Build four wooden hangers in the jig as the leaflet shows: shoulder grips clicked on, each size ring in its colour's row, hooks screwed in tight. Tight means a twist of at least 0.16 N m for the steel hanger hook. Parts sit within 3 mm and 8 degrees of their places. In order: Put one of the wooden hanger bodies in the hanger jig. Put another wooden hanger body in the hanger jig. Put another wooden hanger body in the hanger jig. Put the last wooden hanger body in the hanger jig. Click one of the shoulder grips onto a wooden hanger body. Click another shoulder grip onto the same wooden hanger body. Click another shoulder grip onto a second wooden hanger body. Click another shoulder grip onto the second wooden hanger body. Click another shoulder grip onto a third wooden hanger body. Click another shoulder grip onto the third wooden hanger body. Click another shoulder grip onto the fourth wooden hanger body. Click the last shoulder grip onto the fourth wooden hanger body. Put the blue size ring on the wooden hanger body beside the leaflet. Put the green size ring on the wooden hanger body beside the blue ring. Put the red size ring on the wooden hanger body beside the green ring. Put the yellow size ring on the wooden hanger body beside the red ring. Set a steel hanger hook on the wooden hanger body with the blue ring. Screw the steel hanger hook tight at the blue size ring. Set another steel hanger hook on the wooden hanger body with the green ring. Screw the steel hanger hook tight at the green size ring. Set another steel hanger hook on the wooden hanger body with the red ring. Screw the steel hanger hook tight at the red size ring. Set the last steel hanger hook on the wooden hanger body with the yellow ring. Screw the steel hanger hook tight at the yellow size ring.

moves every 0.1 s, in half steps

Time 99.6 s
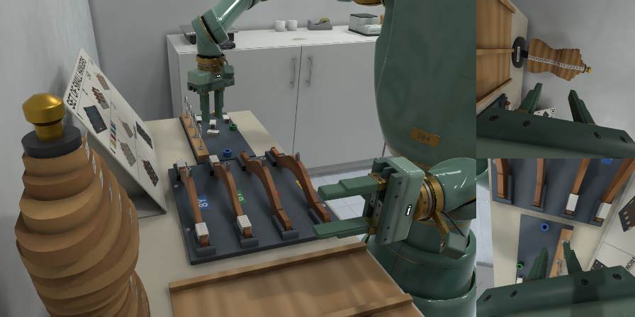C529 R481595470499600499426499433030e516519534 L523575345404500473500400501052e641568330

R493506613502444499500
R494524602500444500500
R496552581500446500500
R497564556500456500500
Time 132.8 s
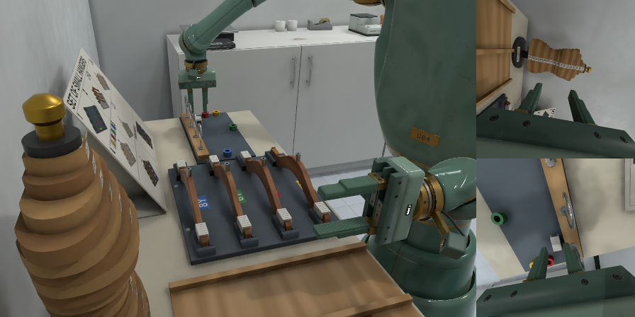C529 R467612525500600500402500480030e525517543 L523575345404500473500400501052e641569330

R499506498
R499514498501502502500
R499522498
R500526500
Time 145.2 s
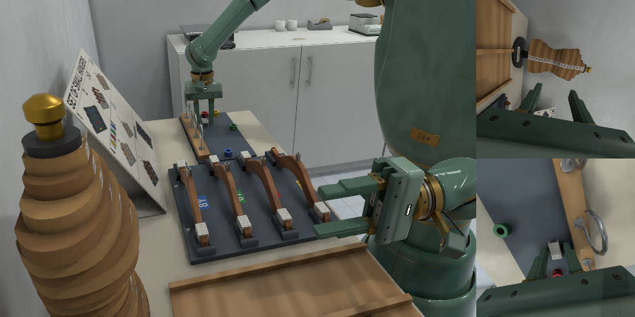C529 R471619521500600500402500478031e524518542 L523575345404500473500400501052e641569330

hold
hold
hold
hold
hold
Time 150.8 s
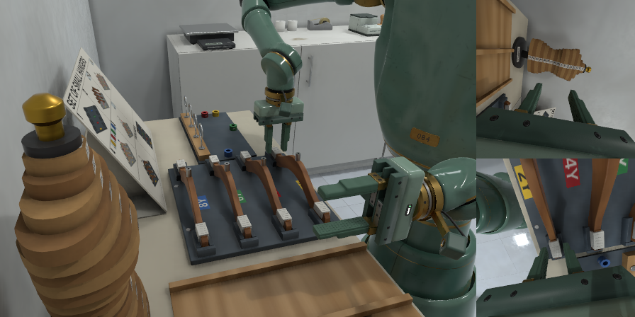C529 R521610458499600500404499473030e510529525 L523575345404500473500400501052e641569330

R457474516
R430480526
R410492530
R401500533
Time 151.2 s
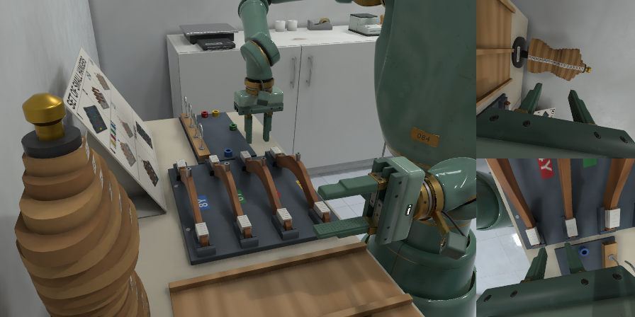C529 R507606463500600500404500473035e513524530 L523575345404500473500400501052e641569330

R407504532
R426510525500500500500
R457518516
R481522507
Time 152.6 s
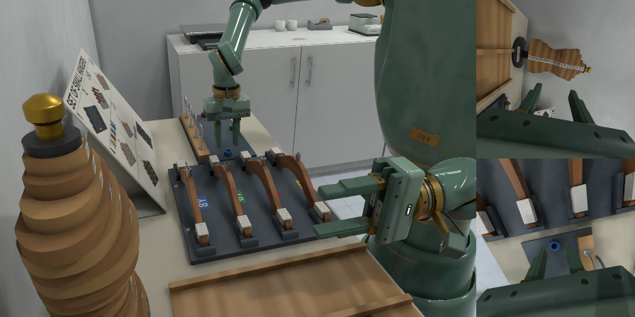C529 R490613469500600500404500472035e513525529 L523575345404500473500400501052e641569330

R503524503
R503522501500498500500
R503516501
R501508502500500500500
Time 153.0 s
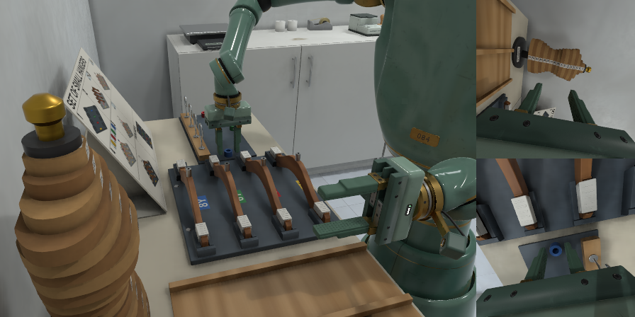C529 R491618469500600500404500471035e512527528 L523575345404500473500400501052e641569330

hold
hold
R502498499500500500477
hold
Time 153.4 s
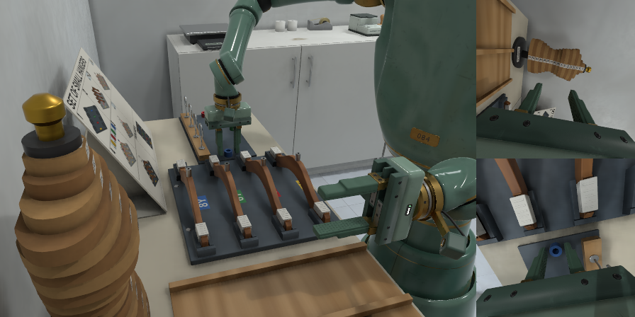C529 R491619469500600500404500472021e512527528 L523575345404500473500400501052e641569330

hold
R500500500
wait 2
R500486500
R498470496
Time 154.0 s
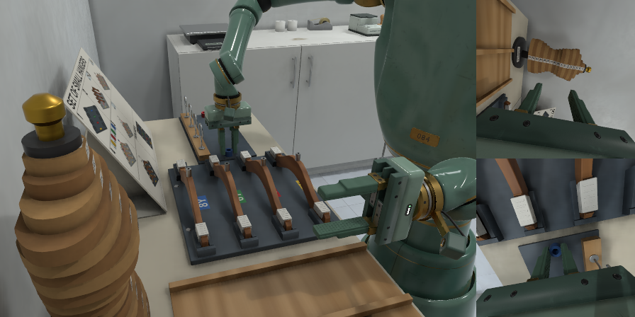C529 R491618469500600500404500472021e512527528 L523575345404500473500400501052e641569330

R492456477
R485446454500502500500
R476442429e468490455
R471446412500502500500e459492435
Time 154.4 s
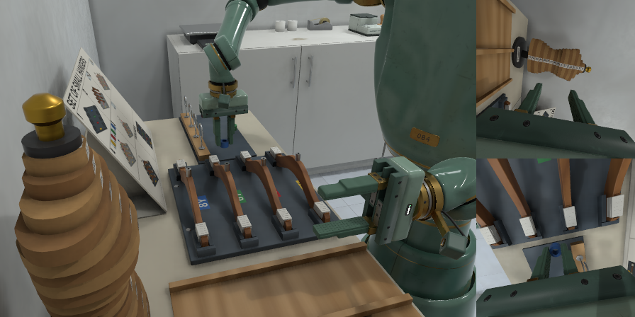C529 R488607460500600499404500472021e509525524 L523575345404500473500400501052e641569330

R466450403e460500422
R468454398
R468456398
R470456402
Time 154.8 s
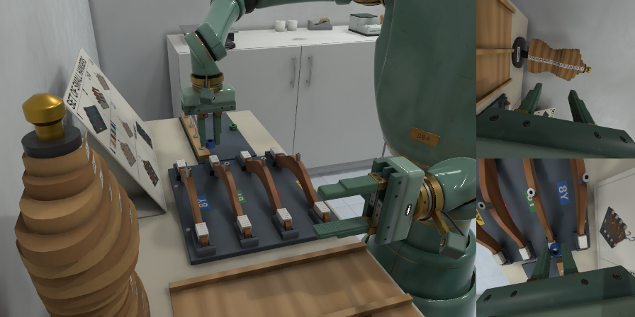C529 R480596438501600500404500473021e500524505 L523575345404500473500400501052e641569330

R469456400
R468458402
R472468416499500503500
R479480435
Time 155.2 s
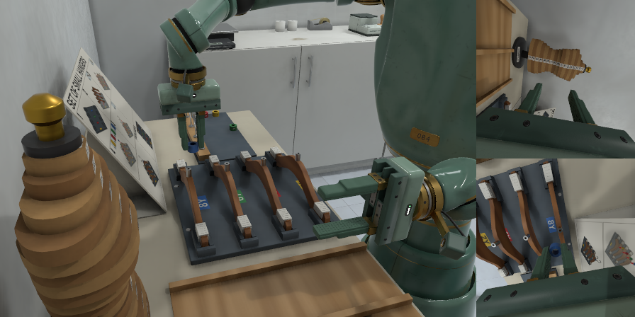C529 R473588417501600500404500473021e497522485 L523575345404500473500400501052e641569330

R488496464
R497508488
R500508500
hold
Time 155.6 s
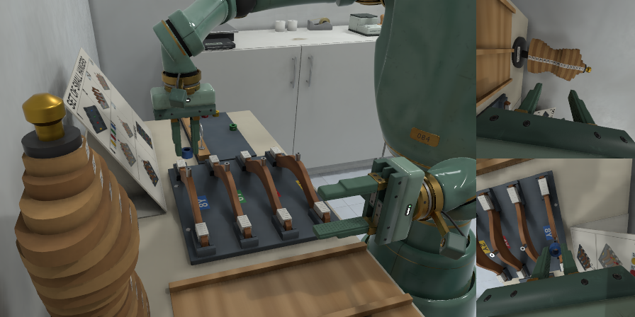C529 R472588412500600499404500473021e497523479 L523575345404500473500400501052e641569330

hold
hold
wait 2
R502506499
R502514499
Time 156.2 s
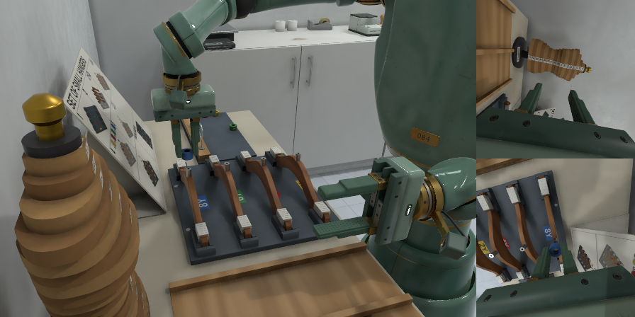C529 R472589412500600499404500473021e497523479 L523575345404500473500400501052e641569330

R502522499
R502526499500502500500
R502526499
R500520500
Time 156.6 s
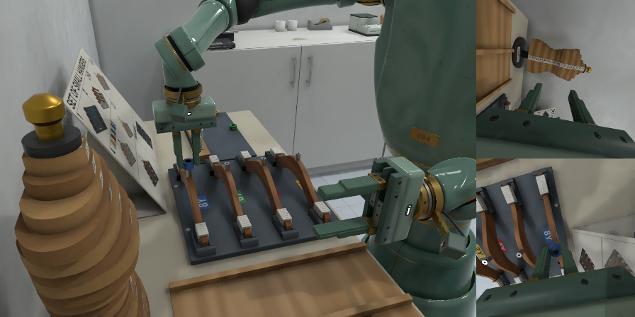C529 R472595412500600500403500474021e497526478 L523575345404500473500400501052e641569330

R501520502
R503522501
R502518499
R500512500
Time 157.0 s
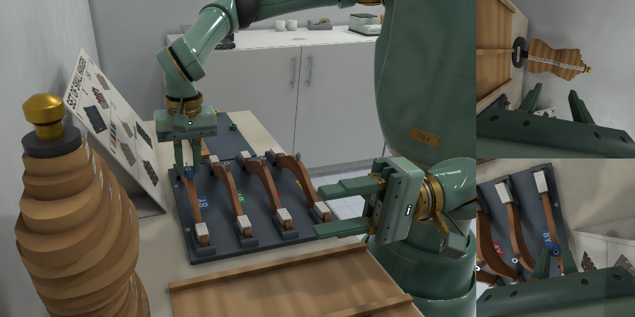C529 R472599412500600499404500474021e498529478 L523575345404500473500400501052e641569330

hold
hold
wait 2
R500500500500500500512
hold
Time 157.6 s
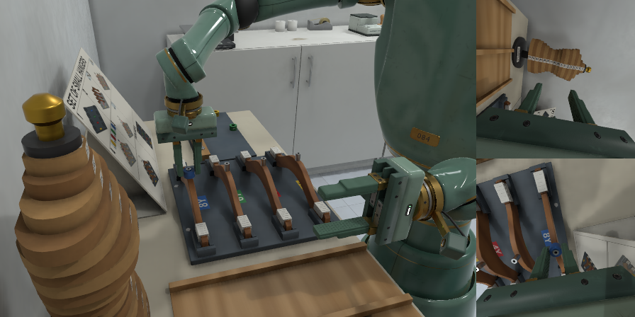C529 R472599412500600499404500474033e498529478 L523575345404500473500400501052e641569330

hold
hold
R501496502
R502484504
R502472510
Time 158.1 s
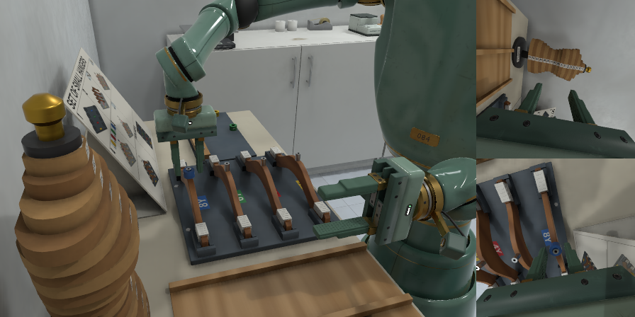C529 R472598412500600499404500474033e498528478 L523575345404500473500400501052e641569330

R507472539
R513478571e497476574
R521488598
R525498612502500499500
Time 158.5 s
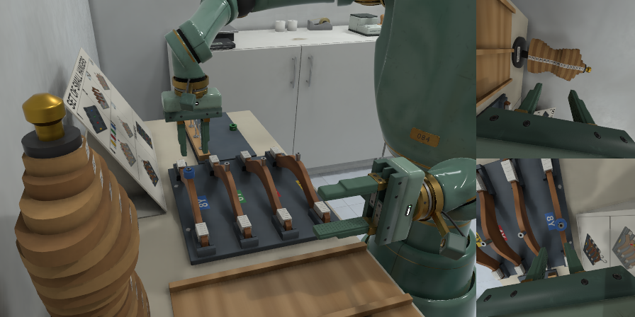C529 R475593426499600499404499474033e498524494 L523575345404500473500400501052e641569330

R526502614
R525504616
R525504616
R528504617
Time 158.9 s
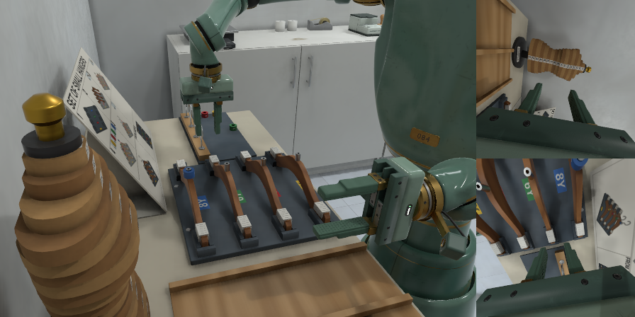C529 R480594451499600499404499474033e505522517 L523575345404500473500400501052e641569330

R528506617
R528510617
R526518614
R524526610
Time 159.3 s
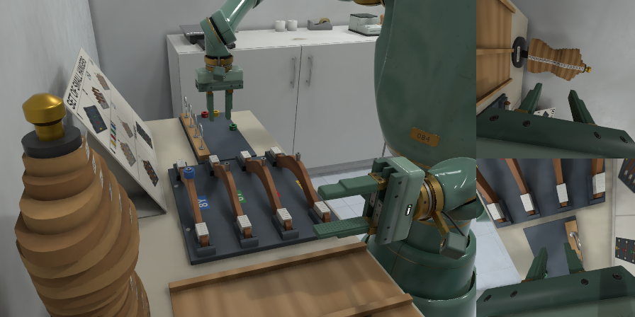C529 R486597476499600500404499474033e518518537 L523575345404500473500400501052e641569330

R524532610
R526536609
R524536605
R521536598e552484536
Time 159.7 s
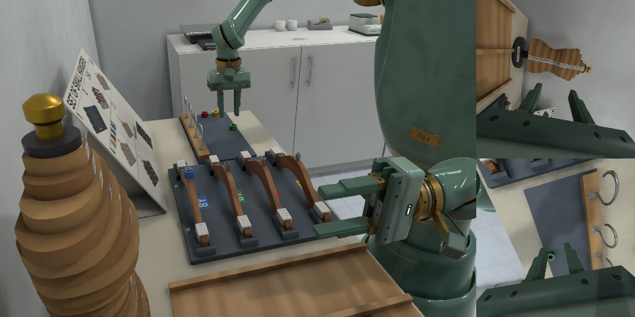C529 R492605500499600500404499474033e532513548 L523575345404500473500400501052e641569330

R515534570e531494519
R509532538
R504526518
R502518504
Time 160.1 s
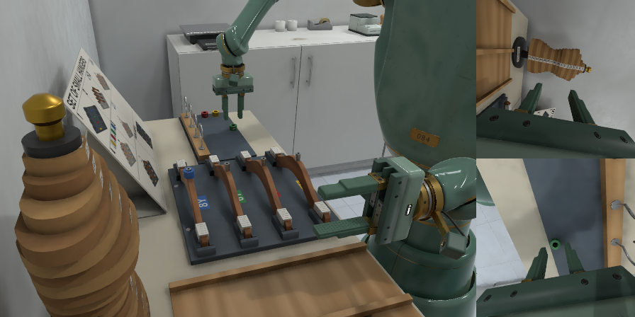C529 R494612511500600500404499474033e535512550 L523575345404500473500400501052e641569330

hold
hold
hold
hold
hold
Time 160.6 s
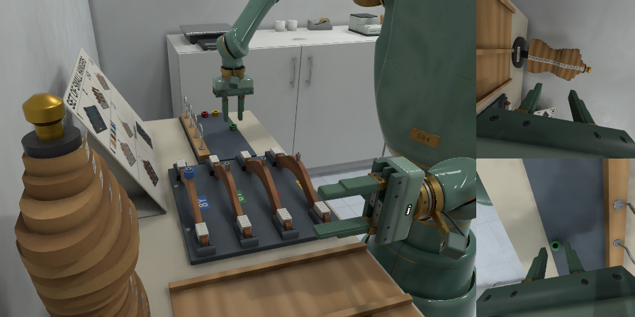C529 R494613511499600500404499474033e535512550 L523575345404500473500400501052e641569330

R502508499500498500500
R502516499
R500522500498498501500
R501524502
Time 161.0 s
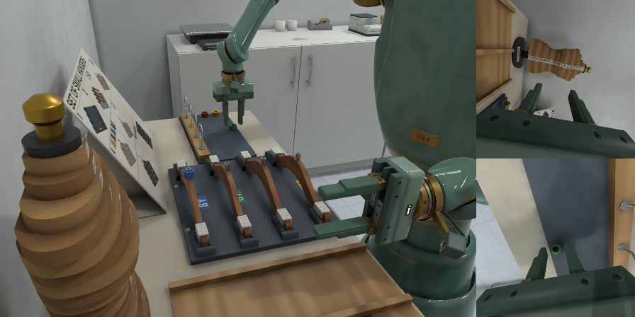C529 R494617511499600499404499472033e533513549 L523575345404500473500400501052e641569330

R501520502
R500514500
R500508500
hold
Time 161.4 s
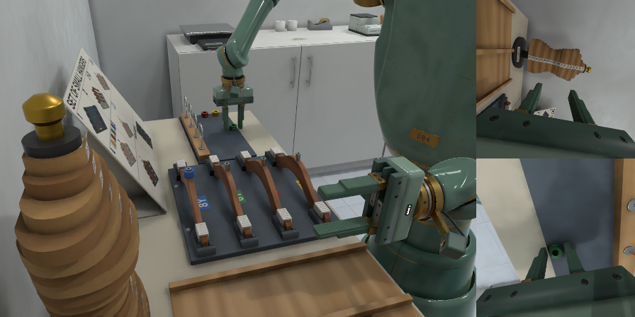C529 R494620511499600499404499472033e531514548 L523575345404500473500400501052e641569330

hold
R502498499500498500479
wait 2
R501500502
hold
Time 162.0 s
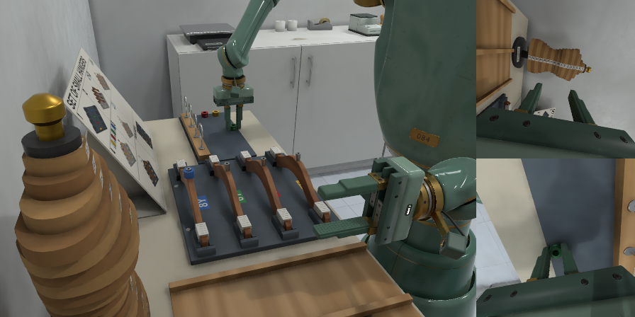C529 R494620511499600499404499471022e531514548 L523575345404500473500400501052e641569330

hold
hold
R500486500
R499470494
R500460467
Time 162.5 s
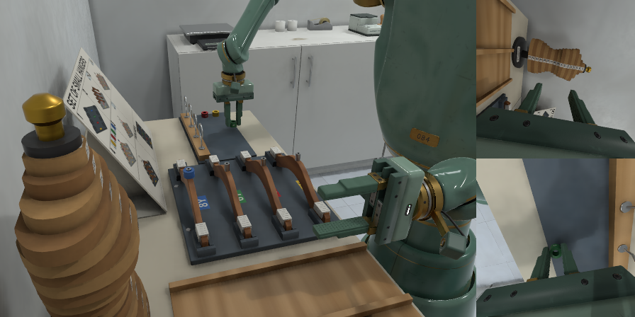C529 R494615509499600499404499471022e533513549 L523575345404500473500400501052e641569330

R500458438
R498460410500502500500
R497464393
R497466384
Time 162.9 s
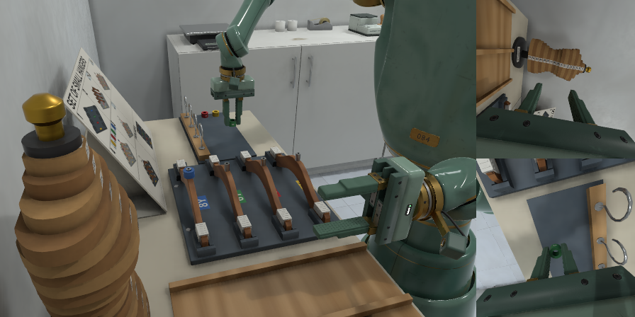C529 R493607489499600499404499472022e527516545 L523575345404500473500400501052e641569330

R497466384
R497466384
R498466386e438516427
R498466386
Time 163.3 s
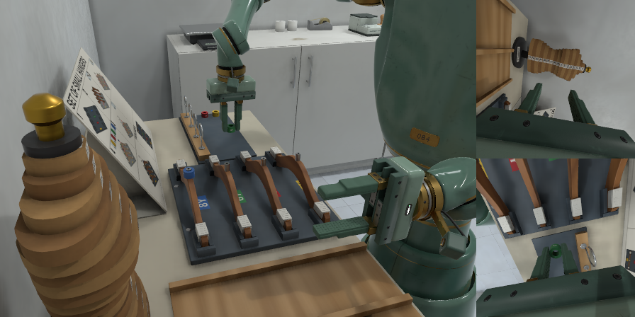C529 R493600466499600499404499472022e514521531 L523575345404500473500400501052e641569330

R496466387500500500500
R498466386
R498464386
R498466386500502500500
